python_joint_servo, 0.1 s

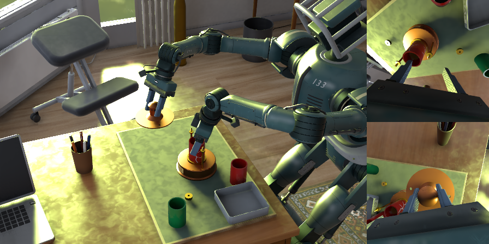R joints 91 33 -73 77 -101 86 20, 616 -170 945, 36 15 -92, 38 -92 0, 41. L joints 113 20 -109 89 -72 61 30, 518 5 905, 20 -26 -94, 58 81 -10, 78. Torso joints 261. Base. Camera 1007 1242 1973, -27 -76 -59, -94 34 0
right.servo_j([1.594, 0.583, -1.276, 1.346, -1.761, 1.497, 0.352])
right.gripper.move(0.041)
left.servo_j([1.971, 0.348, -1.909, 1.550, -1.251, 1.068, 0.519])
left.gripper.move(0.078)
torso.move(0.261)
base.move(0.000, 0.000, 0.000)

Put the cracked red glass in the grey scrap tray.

right.servo_j([1.594, 0.584, -1.275, 1.346, -1.760, 1.498, 0.352])
right.gripper.move(0.025)
left.servo_j([1.969, 0.344, -1.893, 1.614, -1.304, 1.018, 0.457])
